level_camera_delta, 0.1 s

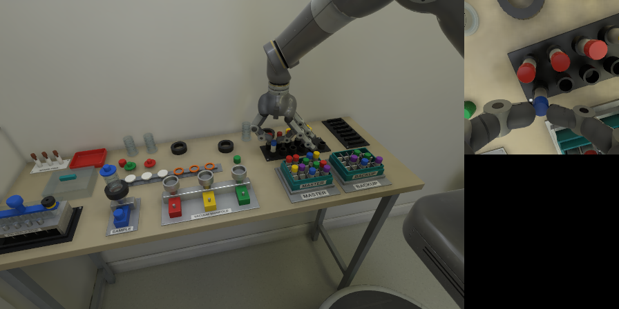R 121 492 681, 0 100 0, 98 0 -19, 10, tips 0 -19 158, 30 122 159, 0 15 161, -30 121 161. Base. Camera 554, -2 62 78, 100 4 0

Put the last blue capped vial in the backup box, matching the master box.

R500500500500500500490t500503498i500495504m500496497r500496503
